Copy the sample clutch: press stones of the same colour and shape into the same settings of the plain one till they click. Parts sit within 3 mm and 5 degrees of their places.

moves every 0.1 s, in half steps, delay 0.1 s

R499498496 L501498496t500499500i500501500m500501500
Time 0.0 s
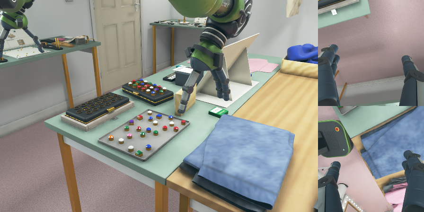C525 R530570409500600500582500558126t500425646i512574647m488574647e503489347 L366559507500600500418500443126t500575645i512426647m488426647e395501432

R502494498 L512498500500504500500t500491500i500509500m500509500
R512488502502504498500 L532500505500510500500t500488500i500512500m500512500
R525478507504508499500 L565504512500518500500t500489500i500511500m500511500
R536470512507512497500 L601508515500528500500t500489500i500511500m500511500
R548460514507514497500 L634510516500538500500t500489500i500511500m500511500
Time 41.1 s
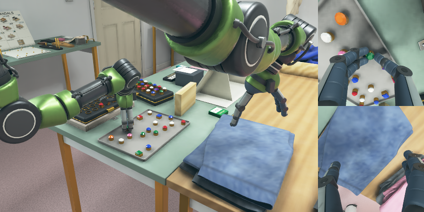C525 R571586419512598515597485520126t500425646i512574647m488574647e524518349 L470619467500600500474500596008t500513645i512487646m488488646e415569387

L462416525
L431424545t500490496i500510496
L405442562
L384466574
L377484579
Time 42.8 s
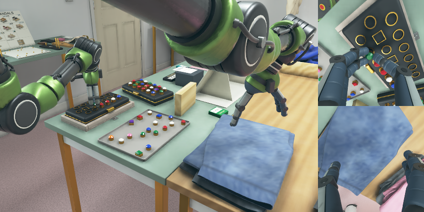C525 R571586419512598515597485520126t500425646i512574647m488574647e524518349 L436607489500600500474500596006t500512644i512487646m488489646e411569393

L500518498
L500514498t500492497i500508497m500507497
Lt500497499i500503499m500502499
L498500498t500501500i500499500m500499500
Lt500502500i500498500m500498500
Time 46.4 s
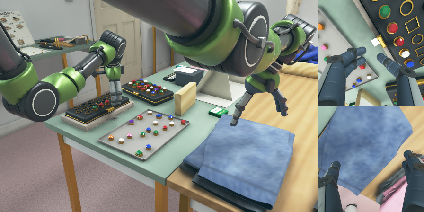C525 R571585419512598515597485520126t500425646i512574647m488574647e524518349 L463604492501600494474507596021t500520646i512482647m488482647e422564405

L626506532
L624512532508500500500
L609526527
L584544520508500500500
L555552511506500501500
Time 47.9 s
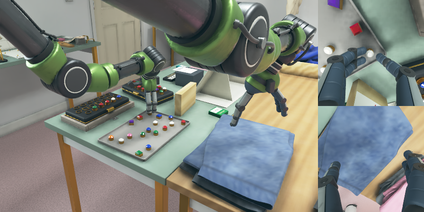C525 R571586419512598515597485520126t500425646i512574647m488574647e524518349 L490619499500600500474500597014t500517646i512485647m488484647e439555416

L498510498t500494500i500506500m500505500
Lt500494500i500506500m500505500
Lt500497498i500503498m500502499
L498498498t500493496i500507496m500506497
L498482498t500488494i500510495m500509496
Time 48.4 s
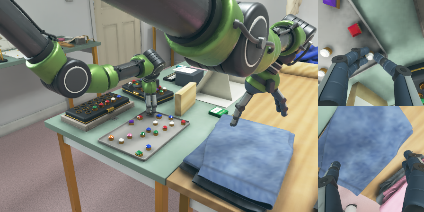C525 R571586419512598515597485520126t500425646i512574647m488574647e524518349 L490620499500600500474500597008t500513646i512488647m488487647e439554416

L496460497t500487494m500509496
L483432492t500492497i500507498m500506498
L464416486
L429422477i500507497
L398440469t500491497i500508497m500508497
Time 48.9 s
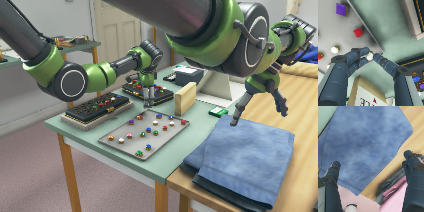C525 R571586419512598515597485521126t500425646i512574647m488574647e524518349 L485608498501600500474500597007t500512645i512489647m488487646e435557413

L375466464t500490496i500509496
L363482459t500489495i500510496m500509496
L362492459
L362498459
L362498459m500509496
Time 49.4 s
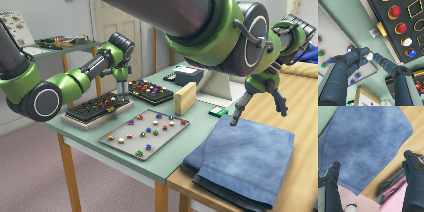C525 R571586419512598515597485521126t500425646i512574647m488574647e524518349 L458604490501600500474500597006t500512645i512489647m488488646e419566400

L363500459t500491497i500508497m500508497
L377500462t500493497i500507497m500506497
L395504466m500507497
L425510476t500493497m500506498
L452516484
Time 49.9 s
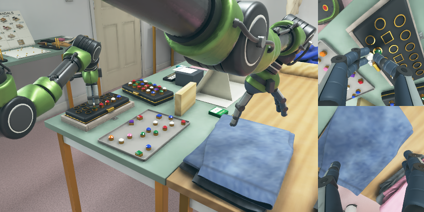C525 R571586419512598515597485521126t500425646i512574647m488574647e524517349 L435604484501600500474500597007t500512645i512489646m488488646e410569389

L477514491
hold
hold
hold
hold
L499508496
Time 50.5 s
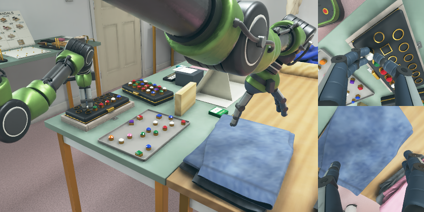C525 R571586419512598515597485520126t500425646i512574647m488574647e524517349 L431606483500600500474500597007t500513645i512489646m488488646e408570385

L499516496
L499518496
L500514498t500494498i500505498m500505498
L500506498t500498499i500502499m500502499
Lt500501500i500499500m500499500
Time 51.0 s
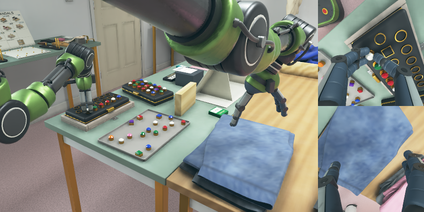C525 R571586419512598515597485521126t500425646i512574647m488574647e524517349 L431609482500600500474500597007t500513645i512489646m488488646e408570385

Lt500502500i500498500m500498500
Lt500503499i500496500m500496500
Lt500504500i500495501m500495501
Li500495501m500495501
Lt500502500i500494501
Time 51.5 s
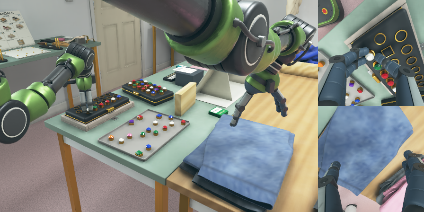C525 R571586419512598515597485521126t500425646i512574647m488574647e524517349 L431609482500600500474500597014t500517645i512488645m488484646e408570385

Li500494502m500499500
Li500494502
L500492498i500498501
L498472498t500501501
L499452494i500500499
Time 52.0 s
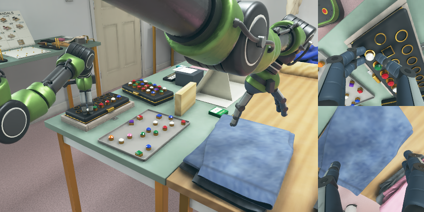C525 R571586419512598515597485520126t500425646i512574647m488574647e524517349 L431609482500600500474500597019t500519645i512481647m488482646e408570385

L505454478488500498500
L510474463478500495500
L509500467478500495500m500499500
L504518480
L498530489
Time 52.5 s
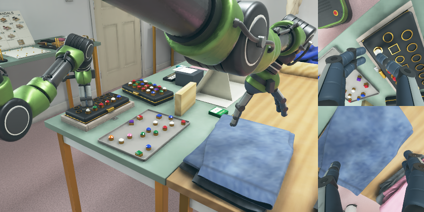C525 R571586419512598515597485520126t500425646i512574647m488574647e524517349 L432604478502600491474510596020t500519646i512481646m488482646e409570387

L498534491
L498532489
Lt500504501
Lt500505502
Lt500505503
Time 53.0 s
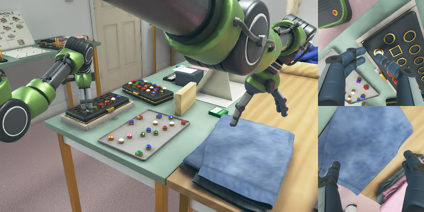C525 R571586418512598515597485521126t500425646i512574647m488574647e525517349 L432606478502600492474508596018t500516643i512481646m488481647e408570386

Lt500506504
Lt500507504
L500512492t500508504
L499490494t500508505
L518480492t500508505
L548482486498500500500t500507504
L587486475
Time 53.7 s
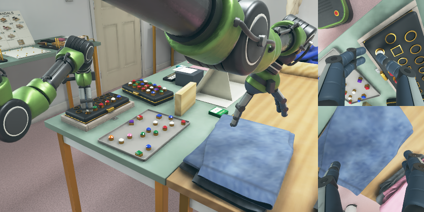C525 R571586419512598515597485520126t500425646i512574647m488574647e525517349 L433605477502600490474510596022t500521647i512481646m488481647e408570386

L618492463504500501500t500498498
L638498457506500501500t500495497
L647502453506500501500
L647504453506500499500
L646504455506500499500
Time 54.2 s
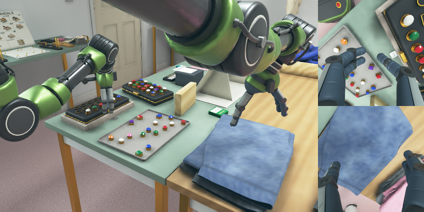C525 R571585419512598515597485520126t500425646i512574647m488574647e524518349 L456604471501600493474507596022t500521646i512481646m488481647e413569388

L646508455506500501500
L646514455506500501500
L634526456506500501500
L612540464506500499500
L579548474506500499500
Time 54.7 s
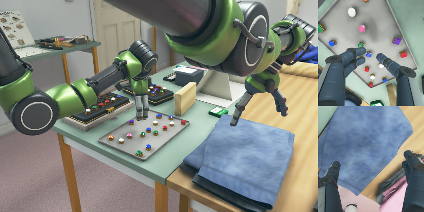C525 R571586419512598515597485520126t500425646i512574647m488574647e524518349 L489607461500600498474502597021t500520646i512481646m488481647e427566393

L546546483
L522534490
hold
hold
hold
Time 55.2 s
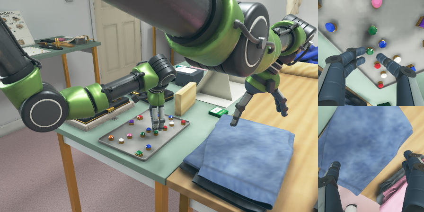C525 R571586419512598515597485520126t500425646i512574647m488574647e524518349 L497615458500600500474500597021t500520646i512481646m488481647e430565393

hold
L498516500
L496530499t500495500i500503500m500504500
L496534499i500504500m500505500
L496524497t500495500
L498512498t500495500i500504500m500505500
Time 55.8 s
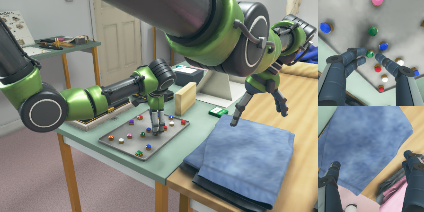C525 R571586419512598515597485520126t500425646i512574647m488574647e524518349 L497619459500600500474500597014t500516646i512484646m488485647e430565393

Lt500495500i500504500m500505500
Lt500499500i500504500m500501500
L498498498t500497499i500501500m500502499
L498480498t500492496i500504498m500506497
L495458503t500487494i500508496m500510496
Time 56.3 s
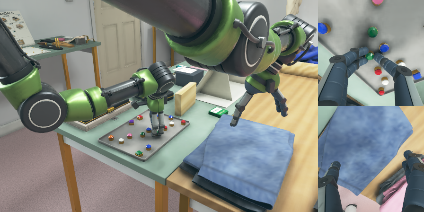C525 R571586419512598515597485520126t500425646i512574647m488574647e524518349 L497620458500600500474500597010t500514646i512486647m488487647e430565393

L486432519502498500500t500487494i500509496m500510496
L469422542502496500500
L448428575500494500500
L430444600500492500500m500510496
L418464618500492500500
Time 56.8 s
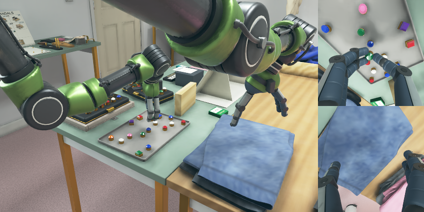C525 R571586419512598515597485520126t500425646i512574647m488574647e524518349 L492607466500600500472500596007t500511644i512487646m488488646e430565395

L413478623500492500500
L411488624500492500500
L413492625502490500500
L413496625502490500500
L413496625502490500500
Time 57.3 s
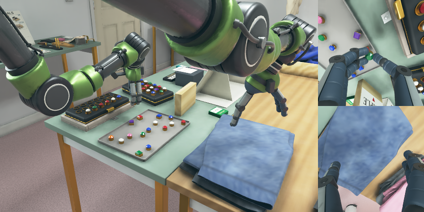C525 R571586419512598515597485520126t500425646i512574647m488574647e524518349 L474604493500600500466500594007t500511644i512487646m488488646e428562406

L411496624502492500500
L413498623502492500500
L420500610502492500500
L431502594502492500500
L452508565502494500500
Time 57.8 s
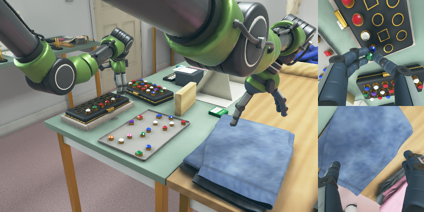C525 R571586419512598515597485521126t500425646i512574647m488574647e524518349 L455604520500600500460501591007t500511644i512487646m488488646e427554425

L469512541502496500500
L486512518
hold
L498500500
hold
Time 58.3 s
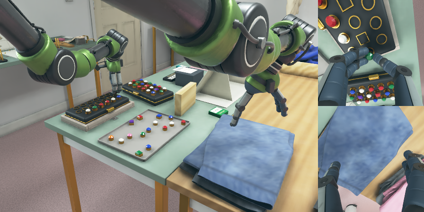C525 R571586419512598515597485520126t500425646i512574647m488574647e524518349 L451607526500600500458500591007t500511644i512487646m488488646e426551429

Lt500490496i500509496
hold
L501502496
L501510496
L501516496
L499514496
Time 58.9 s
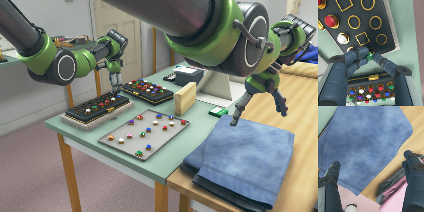C525 R571586419512598515597485521126t500425646i512574647m488574647e524518349 L451608526500600500458500591007t500512645i512487646m488488646e426551429

L498508498t500495498i500505498m500505498
Lt500499500i500501500m500501500
Lt500501500i500499500m500498500
Lt500502500i500497500m500497500
Lt500503499i500496500m500495500
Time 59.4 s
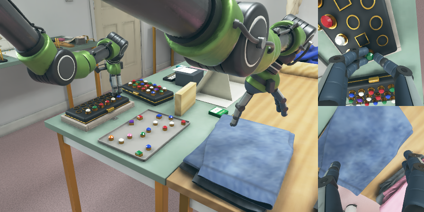C525 R571586419512598515597485520126t500425646i512574647m488574647e524518349 L451609526500600500458500591009t500514645i512486646m488487646e426551429

Li500496500
Lt500502500i500496500m500496501
Lt500502500i500499500
Lt500503501
Li500500501
L501484496m500499500
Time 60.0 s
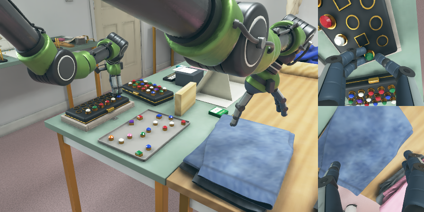C525 R571586419512598515597485521126t500425646i512574647m488574647e524518349 L451610526500600500458500591017t500517645i512482646m488483646e426551429

L501460496t500501500
L505450487495500497500t500501500
L512462470483500492500
L514486464479500492500
L510508473
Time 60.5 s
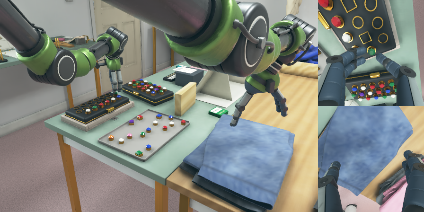C525 R571586419512598515597485521126t500425646i512574647m488574647e524518349 L453603523502600495458505591020t500519645i512482647m488482646e426551429

L503524486493500496500
L500534492
L498530491
hold
L498526489t500504502
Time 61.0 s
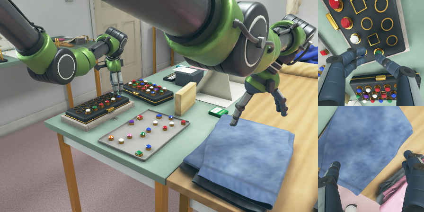C525 R571585419512598515597485521126t500425646i512574647m488574647e524518349 L453606521504600492458509590018t500517644i512482647m488482646e426551429

Lt500504503
Lt500505503
Lt500506504
L500520490t500507504
L500502492t500508504
L504484491t500502503i500503500m500503500
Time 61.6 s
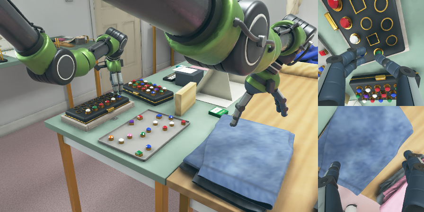C525 R571585418512598515597485520126t500425646i512574647m488574647e524517349 L453606521504600493458508590018t500517644i512482647m488482646e426551429

L514480470496498499500t500499500i500503499m500502499
L526482442500498500500t500492497i500507498m500506498
L541490411504496501500t500487494i500510497m500510497
L550496388505494503500t500489496m500508498
L556502379505494503500t500503501i500498501m500497501
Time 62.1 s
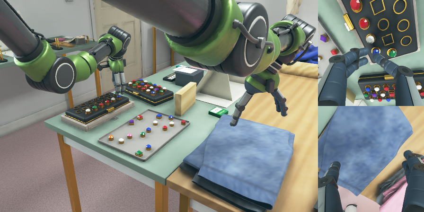C525 R571586419512598515597485520126t500425646i512574647m488574647e524518349 L459604509504600493456508590000t500508642i512491644m488490644e426557420

L558506377505494503500t500508504i500494503m500495503
L558514379505494503500
L555524383507494504500i500497501m500498501
L546538399507494504500
L535548421505494503500
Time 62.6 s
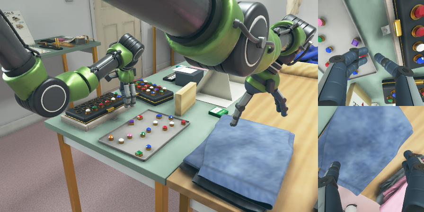C525 R571586419512598515597485521126t500425646i512574647m488574647e524518349 L470606487502600498453503588013t500516645i512486647m488485647e426563406

L520548451504494503500
L512542474
L504526489
hold
hold
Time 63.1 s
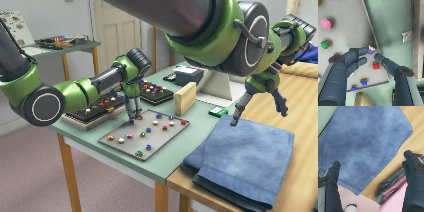C525 R571586419512598515597485521126t500425646i512574647m488574647e524518349 L474615479500600500450500587013t500516645i512485647m488485646e425565399

hold
hold
L498506498
L498514498
L498518498
L499516496502500500500
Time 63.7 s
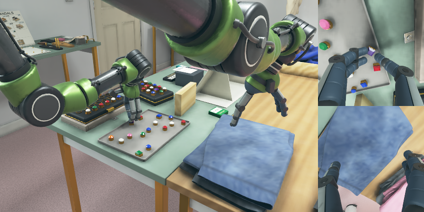C525 R571586419512598515597485520126t500425646i512574647m488574647e524518349 L474617479500600500450500587013t500516645i512485647m488485646e425565399

L500508490
L503504484
L506498481
L506498481
L506498483
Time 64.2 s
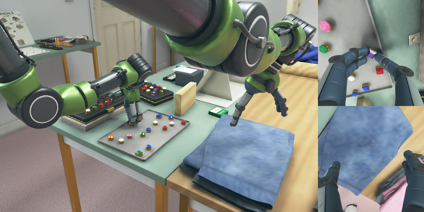C525 R571586419512598515597485520126t500425646i512574647m488574647e524518349 L475618476500600501450499587013t500516645i512485647m488485646e424566397

L505498485
L505498485
L504498482
L503498486
Lt500504500i500496500m500496500
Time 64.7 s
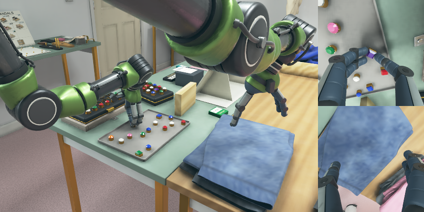C525 R571586419512598515597485520126t500425646i512574647m488574647e524518349 L476618473500600501450499587013t500516645i512485647m488485646e424566396

L498486498i500495500
L498478502500498500500t500504500i500496500m500496500
L495476503500492500500
L496484501500482500500
L494492499500468500500
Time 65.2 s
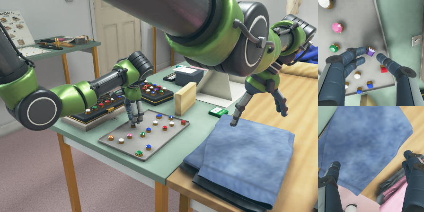C525 R571586419512598515597485520126t500425646i512574647m488574647e524518349 L475616473500600501448500585022t500520646i512481647m488481646e424566396

L494496499500458500500
L496498499500458500500
L496498499500466500500
L496498497500480500500
L498496498500490500500
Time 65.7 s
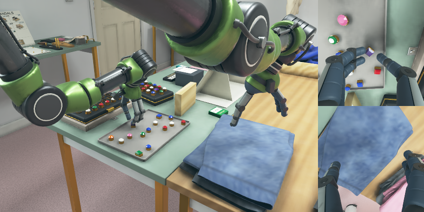C525 R571586419512598515597485520126t500425646i512574647m488574647e524518349 L475615474500600501428500569022t500521646i512481647m488481646e427565399

L498498498
hold
hold
hold
L500502498500490500500
L500508498500480500500
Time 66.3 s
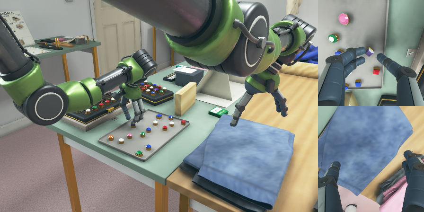C525 R571586419512598515597485520126t500425646i512574647m488574647e524518349 L474615474500600500425500567022t500521646i512481647m488481646e427565399

L501516496
L501524496500488500500t500496500i500504500m500504500
L498524498t500495500i500505500m500505500
L500520498t500495500i500505500
Lt500495500i500505500m500505500
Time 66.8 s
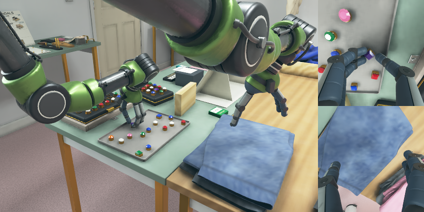C525 R571586419512598515597485520126t500425646i512574647m488574647e524518349 L475620473500600500420500560015t500517646i512484647m488484647e428564400

Lt500499500i500501500m500505500
Lt500496498i500503499m500502499
L498498498t500491496i500506497m500505497
L498480500t500487494i500510496m500508496
L496458501500502500500t500487495
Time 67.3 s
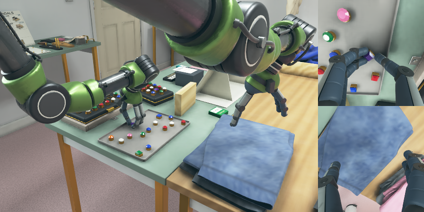C525 R571586419512598515597485521126t500425646i512574647m488574647e524518349 L475620473500600500420500560012t500515645i512486646m488486646e428564400

L488432518500510500500
L474418537500522500500
L455424570500536500500i500510496
L437442597500546500500
L425464615500554500500
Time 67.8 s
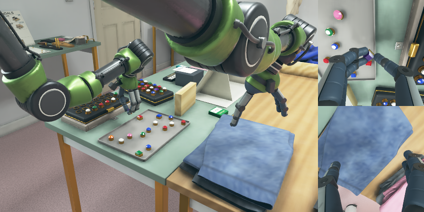C525 R571586419512598515597485520126t500425646i512574647m488574647e524518349 L469606483500600500431500573011t500514645i512486646m488486646e427563404

L421480624502556500500
L418490626502556500500
L421494624502556500500
L428500612502554500500
L437502595502548500500
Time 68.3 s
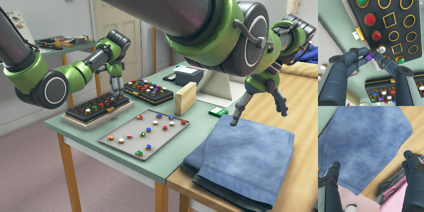C525 R571586419512598515597485520126t500425646i512574647m488574647e524518349 L454604507500600499462501592011t500514645i512486646m488486646e424561413

L455510568502538498500
L471516541502528498500
L486514519
L495506505502508500500
hold
